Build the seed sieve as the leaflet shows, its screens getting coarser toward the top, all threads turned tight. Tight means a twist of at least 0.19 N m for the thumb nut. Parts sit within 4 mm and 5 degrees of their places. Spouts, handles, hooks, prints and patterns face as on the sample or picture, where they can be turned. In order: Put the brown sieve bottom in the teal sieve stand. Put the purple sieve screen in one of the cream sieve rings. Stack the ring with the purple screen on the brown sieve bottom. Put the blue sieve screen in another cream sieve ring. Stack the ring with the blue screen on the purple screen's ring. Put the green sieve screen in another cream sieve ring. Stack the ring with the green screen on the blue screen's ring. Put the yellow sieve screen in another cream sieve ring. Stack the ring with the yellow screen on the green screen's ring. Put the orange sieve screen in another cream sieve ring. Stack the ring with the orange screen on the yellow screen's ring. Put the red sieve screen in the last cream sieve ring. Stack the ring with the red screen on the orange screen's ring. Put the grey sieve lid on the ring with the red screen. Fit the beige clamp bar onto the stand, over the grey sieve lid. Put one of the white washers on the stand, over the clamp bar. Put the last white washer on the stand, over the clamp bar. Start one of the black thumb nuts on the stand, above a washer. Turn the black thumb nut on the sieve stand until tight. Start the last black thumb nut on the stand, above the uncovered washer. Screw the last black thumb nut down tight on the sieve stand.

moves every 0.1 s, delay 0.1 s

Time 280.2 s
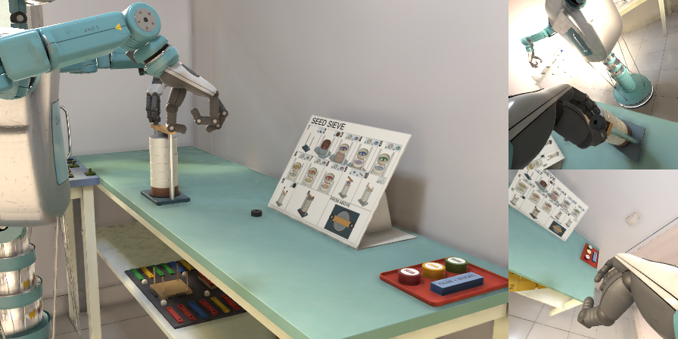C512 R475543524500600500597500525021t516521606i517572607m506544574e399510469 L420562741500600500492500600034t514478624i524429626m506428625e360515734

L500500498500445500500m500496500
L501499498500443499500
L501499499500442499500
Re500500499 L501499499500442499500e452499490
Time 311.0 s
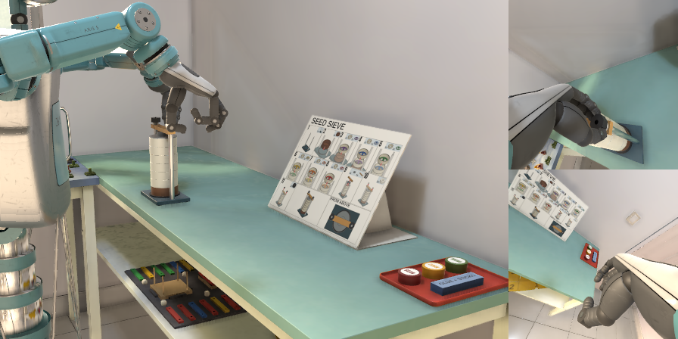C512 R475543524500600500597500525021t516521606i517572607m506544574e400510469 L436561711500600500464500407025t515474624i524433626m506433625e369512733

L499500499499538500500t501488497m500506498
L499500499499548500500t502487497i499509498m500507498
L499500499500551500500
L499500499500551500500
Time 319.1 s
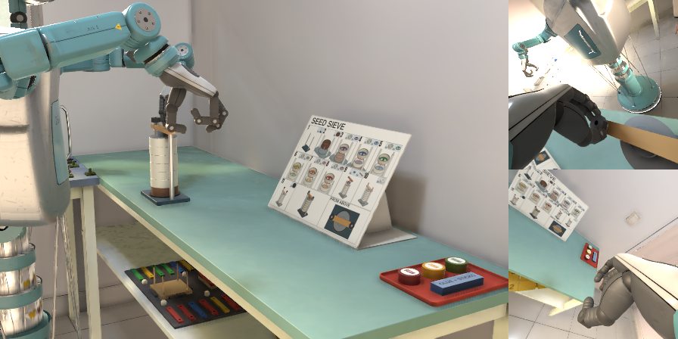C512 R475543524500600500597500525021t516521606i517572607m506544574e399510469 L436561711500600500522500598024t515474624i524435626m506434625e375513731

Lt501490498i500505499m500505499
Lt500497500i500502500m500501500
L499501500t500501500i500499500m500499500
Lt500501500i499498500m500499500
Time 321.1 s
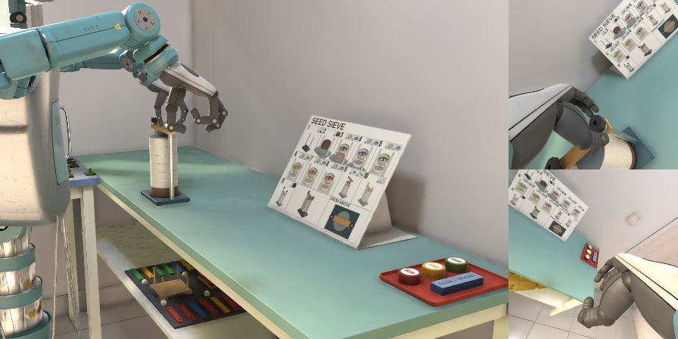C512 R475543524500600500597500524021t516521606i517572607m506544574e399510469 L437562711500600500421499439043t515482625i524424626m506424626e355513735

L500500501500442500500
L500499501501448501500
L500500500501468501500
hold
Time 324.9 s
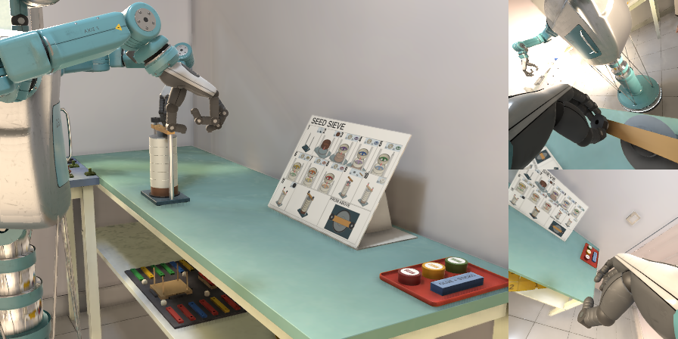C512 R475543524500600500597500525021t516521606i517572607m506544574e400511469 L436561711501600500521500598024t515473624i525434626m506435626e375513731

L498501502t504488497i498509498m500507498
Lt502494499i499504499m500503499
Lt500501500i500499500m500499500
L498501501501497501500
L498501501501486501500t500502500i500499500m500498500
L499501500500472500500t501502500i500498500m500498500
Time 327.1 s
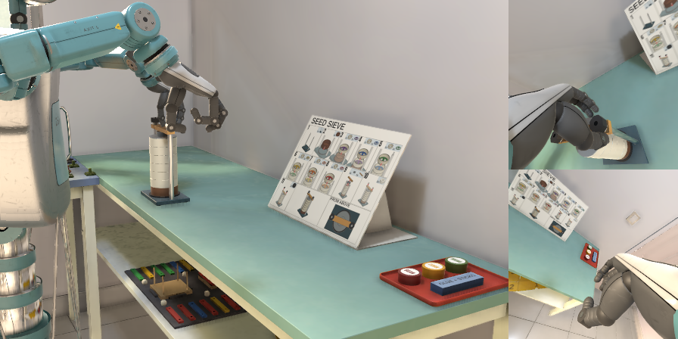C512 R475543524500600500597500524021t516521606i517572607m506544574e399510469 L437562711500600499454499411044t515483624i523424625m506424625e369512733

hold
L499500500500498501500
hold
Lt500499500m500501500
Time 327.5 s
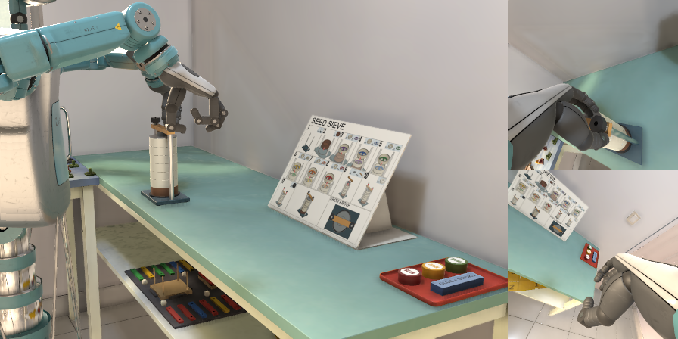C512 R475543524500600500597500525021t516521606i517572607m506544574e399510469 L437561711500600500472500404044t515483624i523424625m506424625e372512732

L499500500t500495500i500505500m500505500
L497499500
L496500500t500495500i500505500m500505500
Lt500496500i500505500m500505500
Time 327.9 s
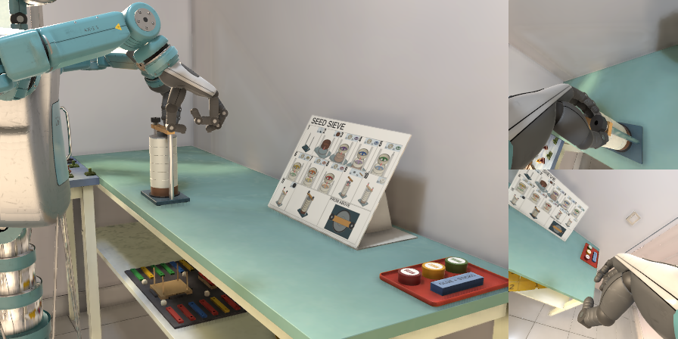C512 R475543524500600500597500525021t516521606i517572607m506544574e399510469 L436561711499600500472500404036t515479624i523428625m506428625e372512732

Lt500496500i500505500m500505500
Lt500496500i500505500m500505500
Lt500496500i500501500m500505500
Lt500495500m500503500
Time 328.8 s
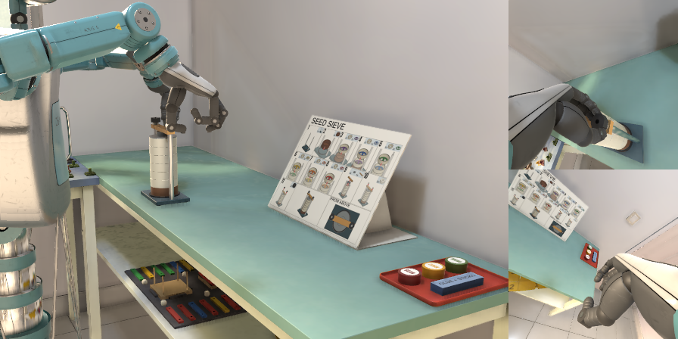C512 R475543524500600500597500525021t516521606i517572607m506544574e399510469 L436562711499600500468500405024t515473624i524433626m506434625e371512732

L500500500499538500500
L500500499500548500500t502488497
L499500499500551500500
L499501499500552500500
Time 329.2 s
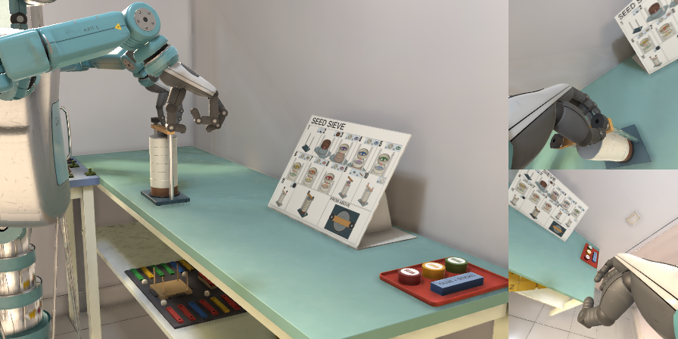C512 R475543524500600500597500525021t516521606i517572607m506544574e399510469 L436562711499600500423499436024t514473624i524433625m507434625e357513735

L499501499499552500500
L499500499499550500500
L499500499499548500500
L499501499499547500500
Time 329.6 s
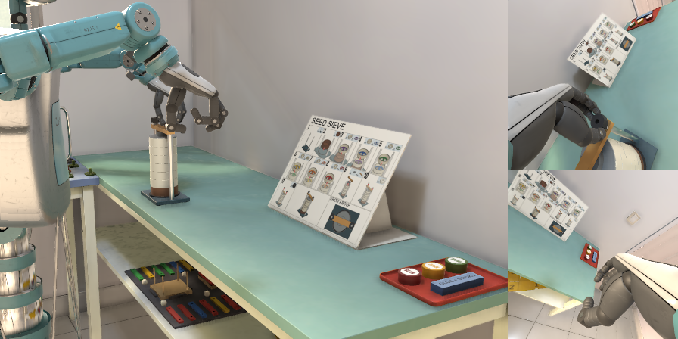C512 R475543524500600500597500524021t516521606i517572607m506544574e399510469 L436562711499600501401499512024t514473624i524433625m507434625e343514734

L499501499499547500500
L499501499500547500500
L498501500500549501500e530496502
L498500500500551501500
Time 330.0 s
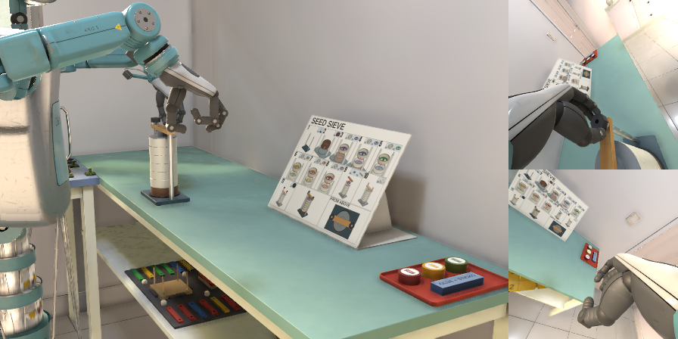C512 R475543524500600500597500524021t516521606i517572607m506544574e399510469 L436562711501600501424500565024t514473624i524433625m507434625e347515734

L498500500500552501500
L498501500500552501500e547498496
L498501500500552502500
L498500501500546502500t504488497i499509498
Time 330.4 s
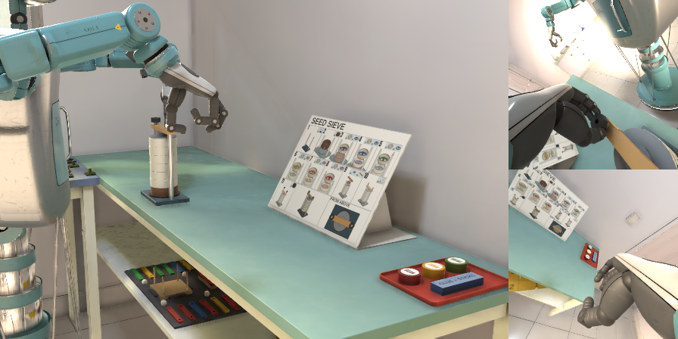C512 R475543524500600500597500525021t516521606i517572607m506544574e400511469 L436562711502600500497500600024t514473624i524433625m507434626e368513733

L498500501500527502500
L498500501501510501500
hold
hold
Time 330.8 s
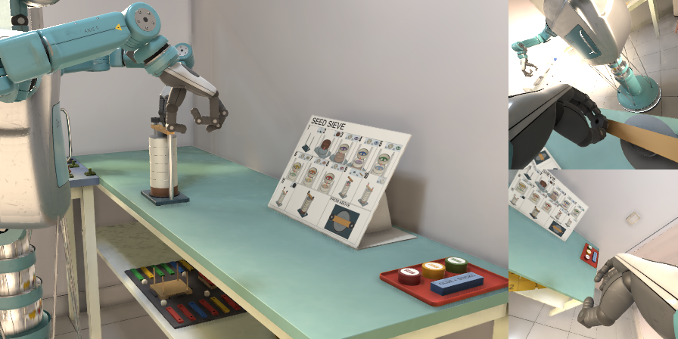C512 R475543524500600501597500524021t516521606i517572607m506544574e400511469 L436562711501600500522500598024t515473624i524433626m507434626e375513731

Lt502492498i499506498m500505498
L498501502t501498500i500501500m500501500
Lt500501500i500499500m500499500
L498501501500497501500t500501500i500498500m500498500
L498501501500485501500t501502500i500498500m500498500
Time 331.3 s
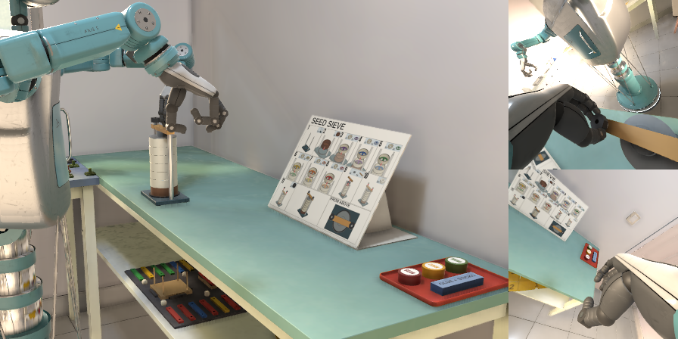C512 R475543524500600501597500525021t516521606i517572607m506544574e400511469 L436562711501600500522500598026t514474624i524432626m507433626e375513731

L499501500500472500500t501503500i500497500m500498500
L499500499500458500500t501507500i500494500m500492500e461499508
L499500499500449500500t500507500i500494500m500491499
L500500499500445500500t500505500m500494500
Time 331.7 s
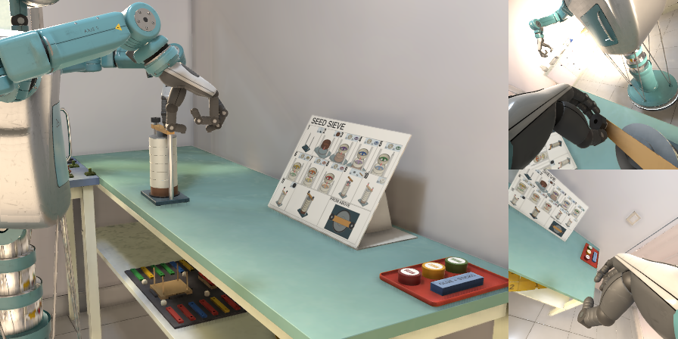C512 R475543524500600501597500525021t516521606i517572607m506544574e399510469 L436562711500600501476499597036t515478624i524427626m507428626e361513734

L500500499499444500500m500498500
L501499499499447499500
L501499499499450499500
L501499499499452500500
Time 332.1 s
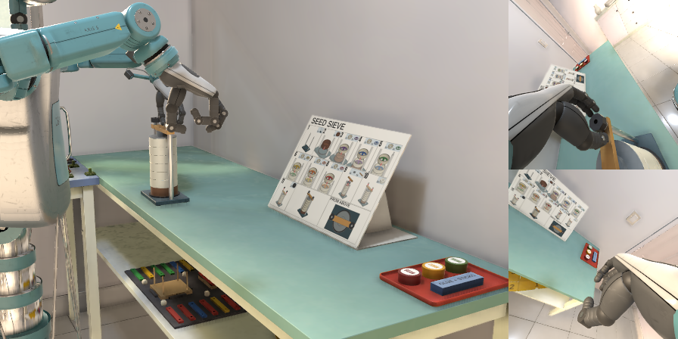C512 R475543524500600500597500525021t516521606i517572607m506544574e399510469 L436562711500600501415499553043t515482624i524424626m507424626e345514734

L501500499500453500500
L501500500500453500500
L501499500500451499500
L501499500500449499500
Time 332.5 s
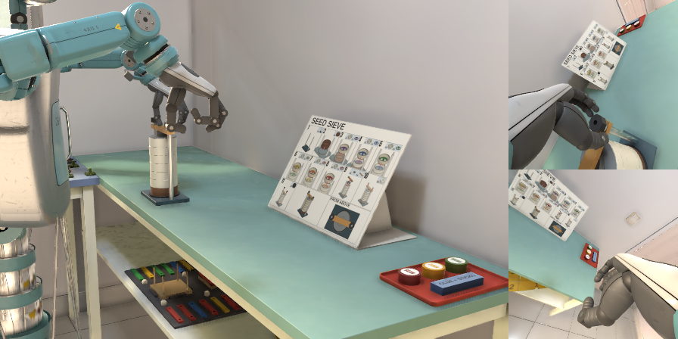C512 R475543524500600500597500524021t516521606i517572607m506544574e399510469 L436562710499600500400499496043t515482624i524424626m507424626e344514734

L502500501500446500500e539494502
L502500501500445500500
L501499501501444500500
L500500501500449500500e553494490
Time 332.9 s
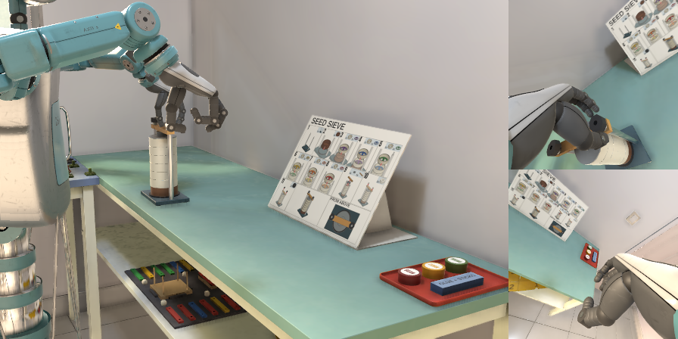C512 R475543524500600500597500524021t516521606i517572607m506544574e399510469 L436562710500600499437499422043t515482624i524424626m507424626e364512734

L500500501501468500500
hold
L499500500500498501500
hold
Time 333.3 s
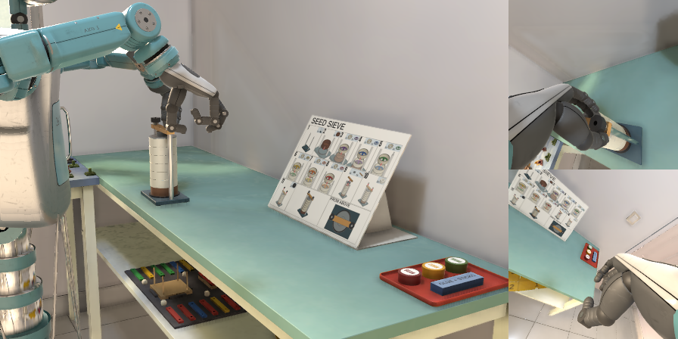C512 R475543524500600500597500525021t516521606i517572607m506544574e400510469 L436562710500600500471500404043t515482624i524424626m507424626e372511732

Lt500499500i500501500m500501500
L500499500t500495500i500506500m500505500
L498498500
L497499500t500495500i500506500m500505500
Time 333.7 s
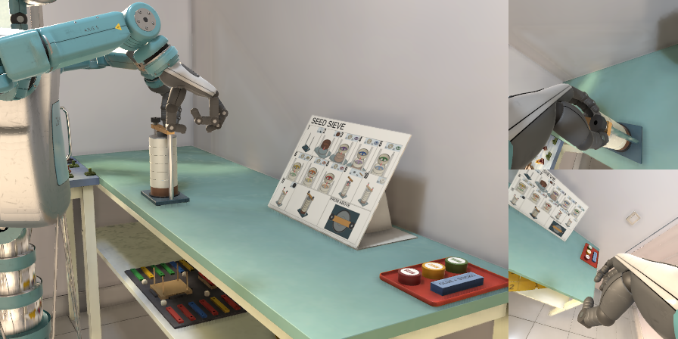C512 R475543524500600500597500525021t516521606i517572607m506544574e399510469 L436562710499600500471500404038t515480624i524427626m507426626e372511732

Lt500496500i499506500m500506500
L500501500t500497500i500506500m500505500
Lt500497500i500501500m500506500
Lt500496500m500501499
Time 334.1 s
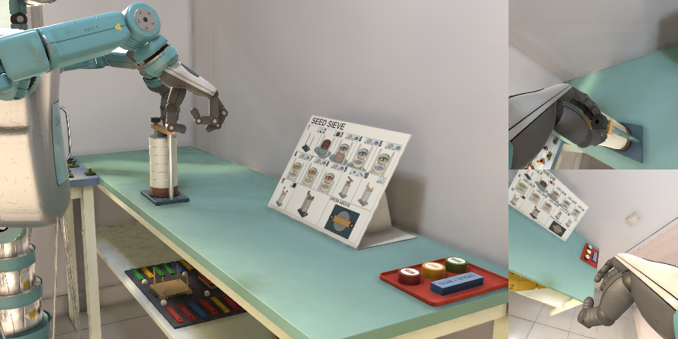C512 R475543524500600500597500524021t516521606i517572607m506544574e399510469 L436561711500600500471500404028t515476624i524432626m507432626e371511732

Lt500498500i499504499m500502499
L500501499500504500500t501494498i499508498m500503498
L500500500500509500500t501493498i499509498m500505498
L499500500500522500500t501492498m500506498
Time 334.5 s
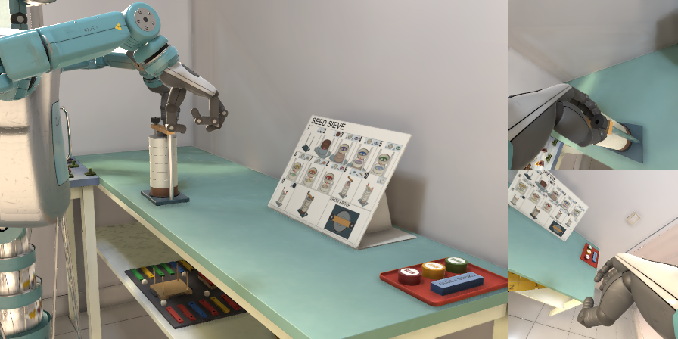C512 R475543524500600500597500525021t516521606i517572607m506544574e399510469 L436562711499600500467500405026t515474624i524433626m507433625e371511732

L499500499499538500500t501491498
L499500499499548500500t501490498i499508498
L499500499500551500500t501489498i498509498m499506499
L499500499500552500500
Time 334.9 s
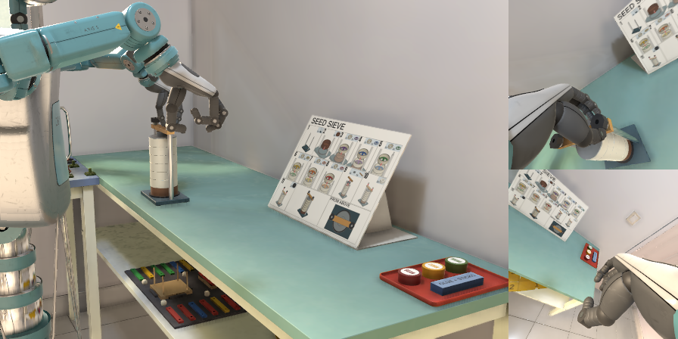C512 R475543524500600500597500525021t516521606i517572607m506544574e399510469 L436562711499600500418499443025t515473624i524433626m507433625e352513735

L498501500500552500500m499506498
L498501500499551499500
L499501500499548500500
L499501501500547500500
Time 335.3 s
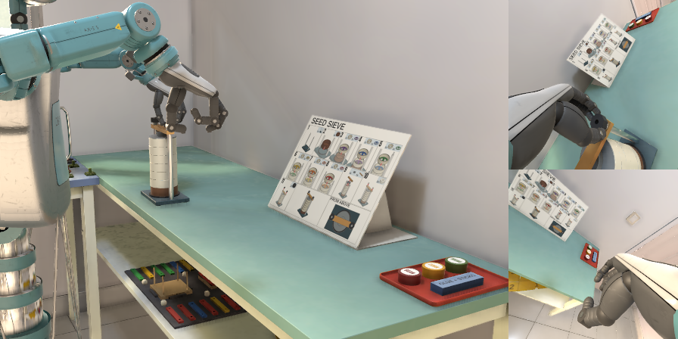C512 R475543524500600501597500524021t516521606i517572607m506544574e399510469 L436562711499600500401499512025t514473624i524433626m506434625e343514734

L499501501500548500500
L499501501499549500500
L499501501499551501500e531497502
L499501501500552500500
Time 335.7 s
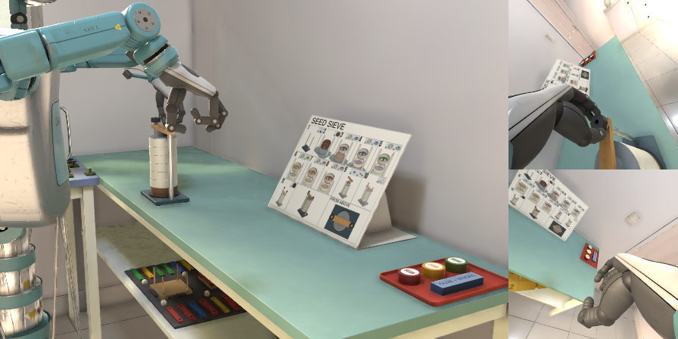C512 R475543524500600500597500524021t516521606i517572607m506544574e399510469 L436562711500600500432500573024t514473624i524433626m506434625e351514735

L499500501500552500500
L499500501500551501500e546496495
L499501501500551501500
L499500501501544500500
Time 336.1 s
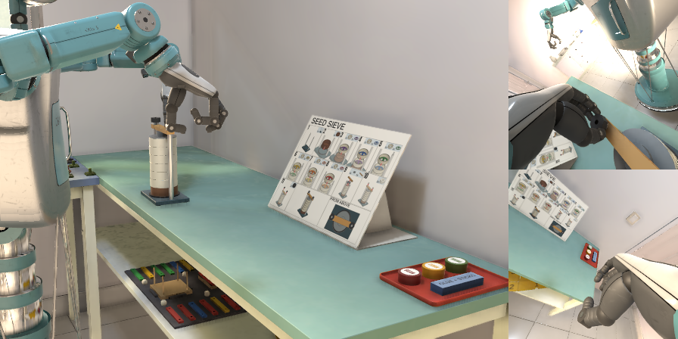C512 R475543524500600500597500524021t516521606i517572607m506544574e399510469 L436562711500600500490500600024t514473624i524433626m506433625e364513734

L499500501500525500500
hold
hold
hold
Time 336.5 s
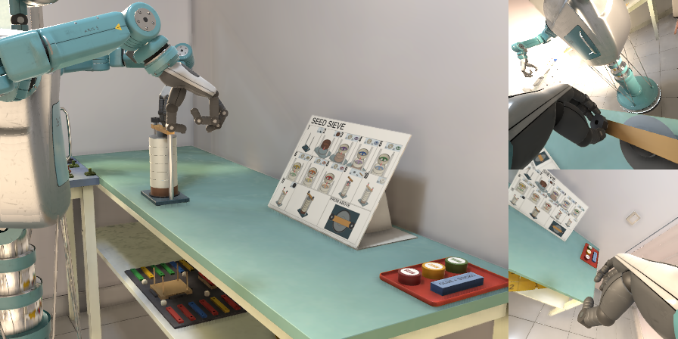C512 R475543524500600500597500525021t516521606i517572607m506544574e400511469 L436562711500600500522500598025t513473624i524433626m506434625e375513731

L499501501t502494499i500505499m500504499
Lt500499500i500501500m500501500
Lt500501500i500499500m500499500
L500501501501497500500t500501500i500498500m500498500
L500501500501486500500t501502500i500498500m500498500
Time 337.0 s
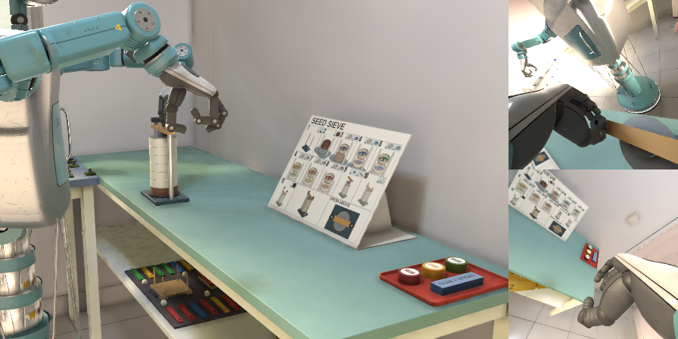C512 R475543524500600501597500525021t516521606i517572607m506544574e400511469 L436562711500600500521500598027t513475624i524432626m506432625e375513731

L500501500500472500500t501503500i500497500m500497500
L499501499500458500500t501507500i500492500m500493500
L500500499500449500500e454500507
L500499499500445499500t501505500i500495499m501495500
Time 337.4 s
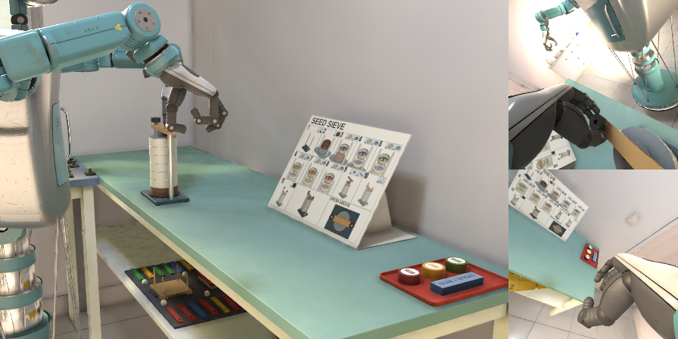C512 R475543524500600501597500525021t516521606i517572607m506544574e400511469 L436562711499600501476499597037t514479624i524427626m506427625e366514733

L501499499500444499500
L501500499499447499500t501501500
L501499499499450499500
L500499499499452499500
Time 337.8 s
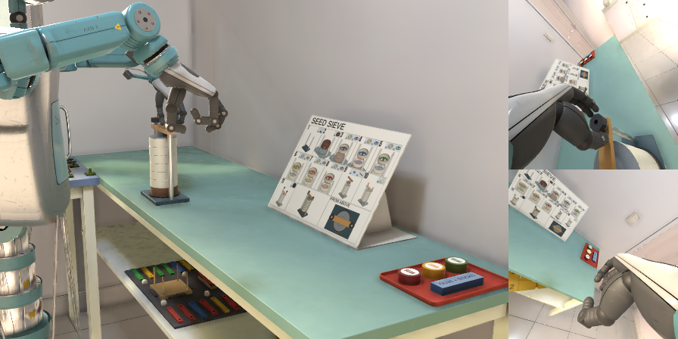C512 R475543524500600500597500524021t516521606i517572607m506544574e399510469 L436562711499600501415499553043t515482624i524424625m507424625e348514735

L501500499500453499500
L501500500500452500500
L502499500500451500500
L502499500500449499500
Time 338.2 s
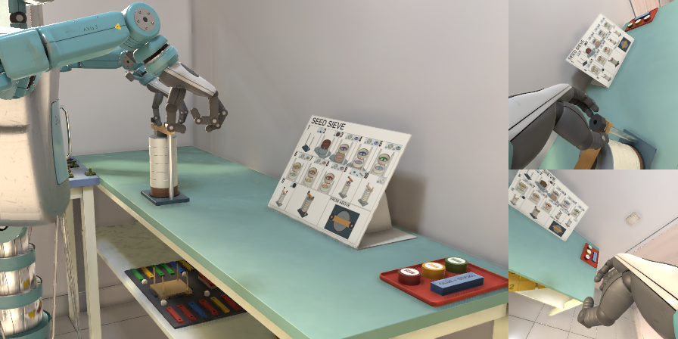C512 R475543524500600500597500524021t516521606i517572607m506544574e399510469 L436562710499600500401499487043t515482624i524424625m507424625e344514734

L501500501500446499500e539495501
L501500501500444500500
L501499501500444500500e555491495
L500500500500449500500
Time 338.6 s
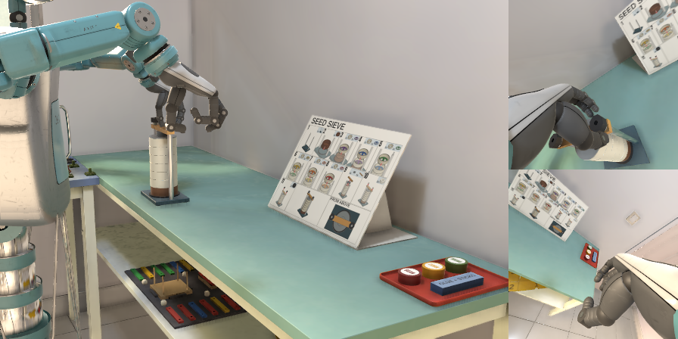C512 R475543524500600500597500524021t516521606i517572607m506544574e399510469 L436562710500600499438499422043t515482624i524424625m507424625e358513734

L500499501501468500500
hold
L499500500500498501500
hold
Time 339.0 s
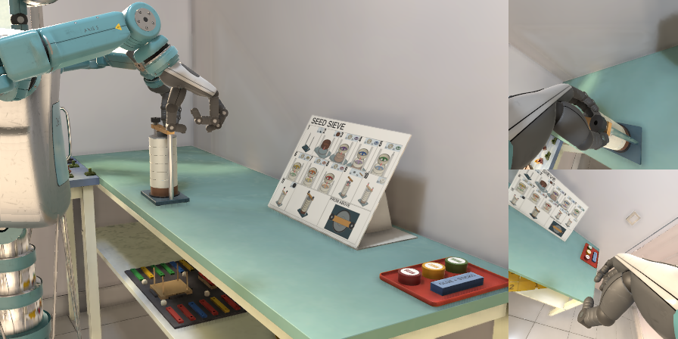C512 R475543524500600500597500525021t516521606i517572607m506544574e400511469 L436562710500600500472500404043t515482624i524424625m507424625e372511732

Lt500499500m500501500
L499500500t500495500i500505500m500505500
L497500501
Lt500495500m500505500
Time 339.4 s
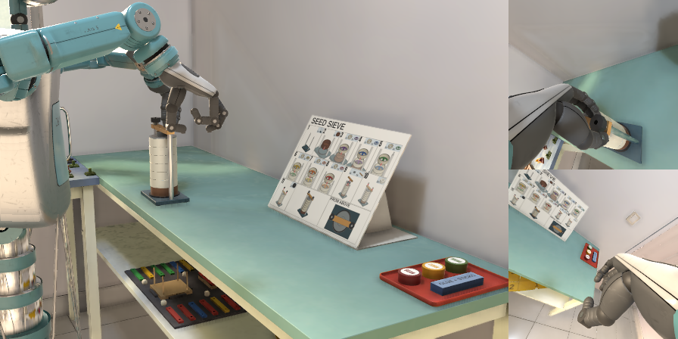C512 R475543524500600500597500525021t516521606i517572607m506544574e400511469 L436562710500600500471500404039t515480624i524426625m507427625e372511732

L499501501t500496500i500504500m500505500
L500501500t500496500i500504500m500505500
Lt500496500i500504500m500505500
Lt500496500i500504500m500506500
